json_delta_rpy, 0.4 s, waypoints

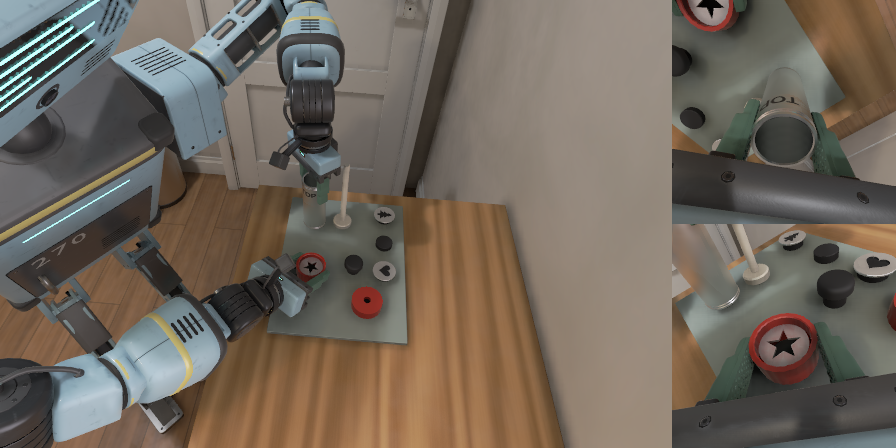R 412 255 30, -3 90 -43, 100 3 0, 58. L 332 357 120, 1 1 -100, -97 26 -1, 47. Base. Camera 727 -85 733, -38 51 -77, 77 64 4

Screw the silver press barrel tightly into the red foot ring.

{"right": {"position": {"x": -0.2, "y": -0.2, "z": -0.1}, "rotation": {"roll": 0.1, "pitch": 0.1, "yaw": -0.1}, "grip": 0.41}, "left": {"position": {"x": 36.0, "y": -42.8, "z": 40.5}, "rotation": {"roll": -0.6, "pitch": 0.2, "yaw": 18.3}, "grip": 0.32}, "base": {"forward": -0.1, "left": 0.1, "turn_left": 0.0}}
